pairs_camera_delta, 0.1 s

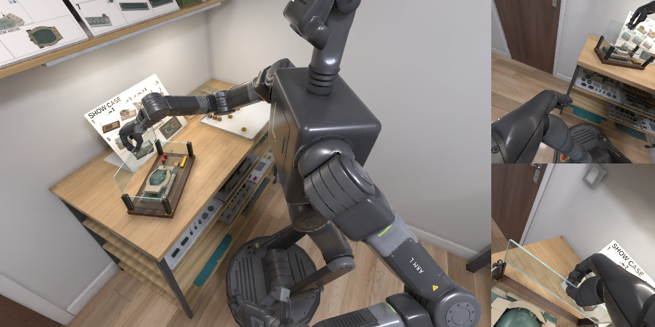R -418 -55 925, -10 70 71, -99 -15 1, 0, tips 15 41 123, 23 54 125, 7 53 125, -10 43 57, -20 38 54. L 30 367 697, 12 -5 99, 98 -16 -13, 96, tips 15 12 123, 21 -106 124, 4 -106 125, -13 -107 122, -28 -104 102. Base. Camera 804, 1 -71 -70

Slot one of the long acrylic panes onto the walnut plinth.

R: position x=+1 y=+1 z=+4 rotation rx=+0.6 ry=-1.7 rz=-1.1 thumb thumb_x=+3 thumb_y=+22 thumb_z=-10 index index_x=-2 index_y=-10 index_z=-4 middle middle_x=-2 middle_y=-11 middle_z=-6 ring ring_x=-1 ring_y=+0 ring_z=-1 little little_x=+1 little_y=+0 little_z=+0 | L: position x=+0 y=+0 z=+0 | base forward=+0 left=+0 turn_left=+0.0
